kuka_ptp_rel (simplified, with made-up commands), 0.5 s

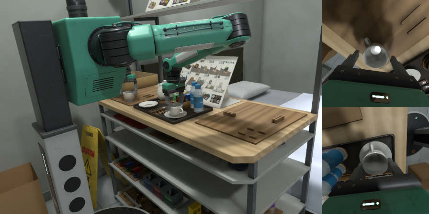R joints 94 30 -114 122 81 -69 6, 435 -90 69, 0 0 -100, -100 6 0, 74. L joints 53 74 -68 122 -106 84 82, 442 375 66, 0 0 -100, 57 -82 -1, 96. Torso joints 694. Base. Camera -306 -942 427, 58 76 -30, 78 -63 -8

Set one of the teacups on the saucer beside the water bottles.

R: PTP_REL {A1 -0.01, A2 -0.21, A3 -0.01, A4 -0.08, A5 -0.07, A6 -0.09, A7 0.14}
R: GRIP(91.2)
L: PTP_REL {A1 -0.10, A2 0.12, A3 -0.02, A4 0.17, A5 -0.29, A6 -0.33, A7 0.12}
L: GRIP(53.9)
